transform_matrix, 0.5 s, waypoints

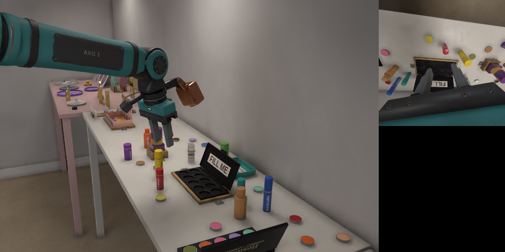R 653 74 161, 20 0 -98, -1 100 0, 46. Camera 79 -654 492, 65 70 -30, 73 -68 0
matrix: -0.981 -0.009 0.196 0.653 -0.009 1.000 0.001 0.074 -0.196 -0.001 -0.981 0.161; gripper: 0.046

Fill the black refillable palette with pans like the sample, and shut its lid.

matrix: -0.891 -0.016 0.453 0.616 -0.014 1.000 0.009 0.041 -0.453 0.002 -0.891 0.076
